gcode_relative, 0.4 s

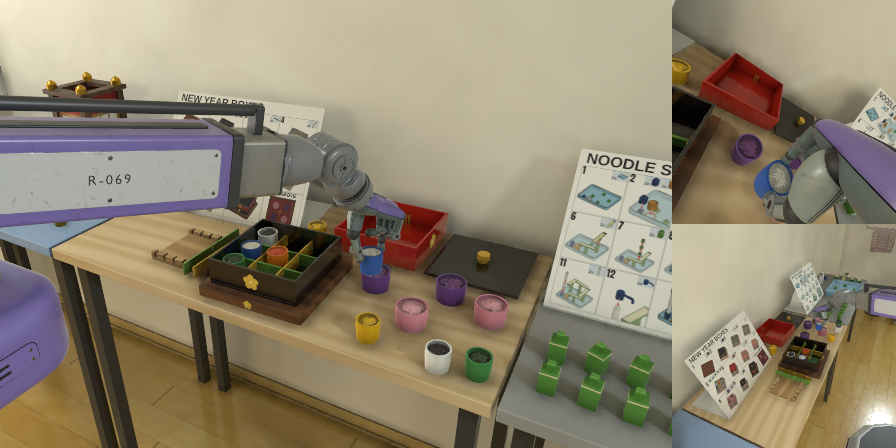R 629 -245 127, -1 -1 -100, 94 -33 0, 17, tips 15 20 122, 15 71 123, 7 32 74, -8 29 66, -17 31 58. Base. Camera -168 -598 619, 79 42 -45, 47 -88 0

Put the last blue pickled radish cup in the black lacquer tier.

G91 G1 X5.9 Y92.3 Z3.1 A0.3 B0.0 C-6.5 S2.4
M100 (middle) 0.1 0.0 -2.9
M100 (little) 0.2 0.0 -1.2
